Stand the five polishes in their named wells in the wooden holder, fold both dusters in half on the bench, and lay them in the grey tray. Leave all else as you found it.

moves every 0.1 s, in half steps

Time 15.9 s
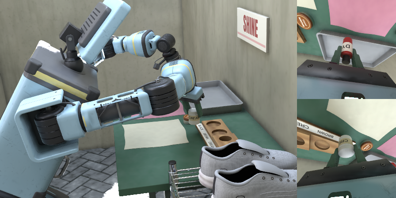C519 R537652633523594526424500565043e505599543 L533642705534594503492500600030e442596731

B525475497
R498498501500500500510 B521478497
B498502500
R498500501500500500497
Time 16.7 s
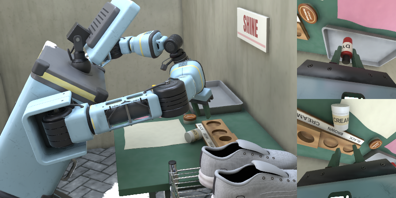C519 R543652627522594526425500566038e511599538 L540643700534594503493499600030e448596727

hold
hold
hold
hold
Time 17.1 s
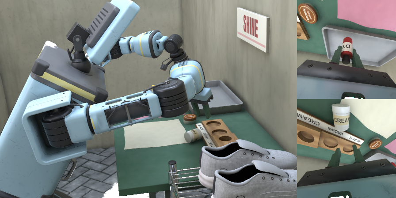C519 R543652628523594526424500565038e511598538 L539642701534594503493500600030e448596727

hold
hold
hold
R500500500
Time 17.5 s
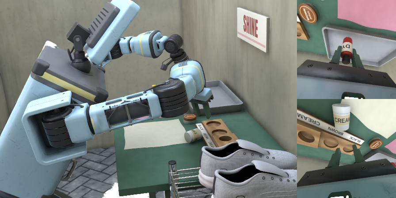C519 R543652628523594526424500565038e511599538 L539642701534594503493500600030e448596726

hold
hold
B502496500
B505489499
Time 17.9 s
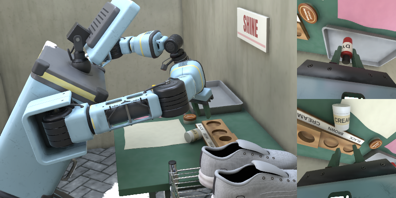C519 R543652628523594526424500565038e511598538 L539642701534594503493500600030e448596726

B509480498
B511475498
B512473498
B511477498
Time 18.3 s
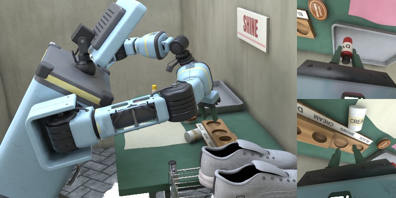C519 R548652619523594526425500566038e517598528 L545642692534594503493500600030e455596717

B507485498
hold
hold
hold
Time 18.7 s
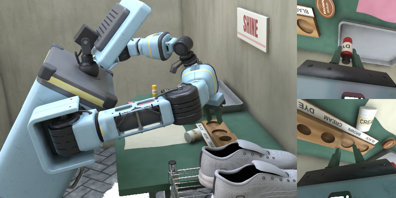C519 R551652613523594526425500566038e519599524 L548642686534594502494500600030e458596713

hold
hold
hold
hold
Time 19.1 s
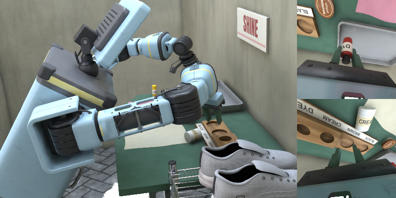C519 R551652614523594526425500566038e519598525 L548642686534594502494500600030e458596713

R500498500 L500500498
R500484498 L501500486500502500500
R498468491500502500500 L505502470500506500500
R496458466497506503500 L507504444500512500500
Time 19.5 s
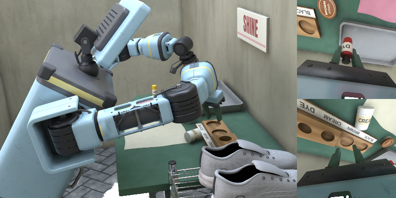C519 R551648613523594526425500566038e518597524 L549643684534594502496500600030e459596712

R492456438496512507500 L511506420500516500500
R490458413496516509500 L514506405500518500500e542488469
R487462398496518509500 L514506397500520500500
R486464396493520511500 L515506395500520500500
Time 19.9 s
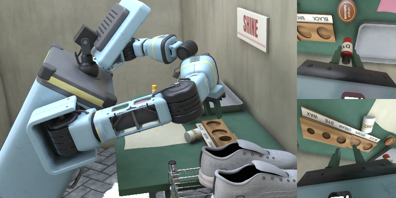C519 R549640596520596521433498574038e518592510 L552644664534594497509499600030e468594706

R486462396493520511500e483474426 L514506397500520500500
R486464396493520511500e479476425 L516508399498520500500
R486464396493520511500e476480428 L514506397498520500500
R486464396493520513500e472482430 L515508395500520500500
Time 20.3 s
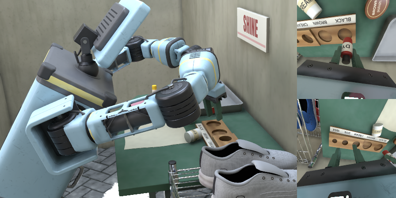C519 R547632574515598513445497584038e513587494 L556646642533594492524500597030e479593696

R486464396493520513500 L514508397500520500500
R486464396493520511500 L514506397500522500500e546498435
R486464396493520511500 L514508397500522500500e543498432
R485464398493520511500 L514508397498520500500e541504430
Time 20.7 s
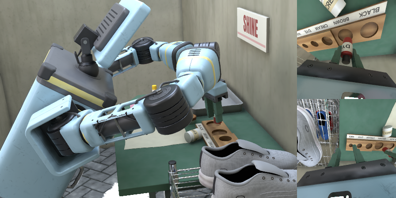C519 R544624551509599507459498591038e506585479 L559647619531594487539500592030e489593682

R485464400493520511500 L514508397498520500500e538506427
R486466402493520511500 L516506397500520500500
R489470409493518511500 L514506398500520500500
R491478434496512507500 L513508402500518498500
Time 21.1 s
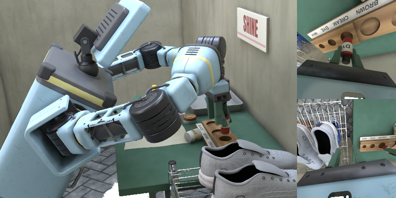C519 R542616530502600501472499596038e499584468 L563649597528594482552500585030e497595666

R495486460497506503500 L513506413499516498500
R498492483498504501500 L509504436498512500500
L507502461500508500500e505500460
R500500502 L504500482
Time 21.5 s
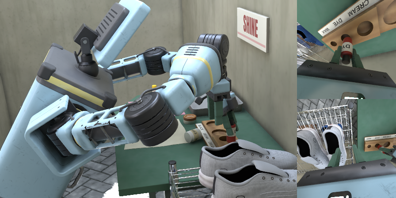C519 R541614525500600500476500597038e497584465 L565650582527594480560500580030e501597653

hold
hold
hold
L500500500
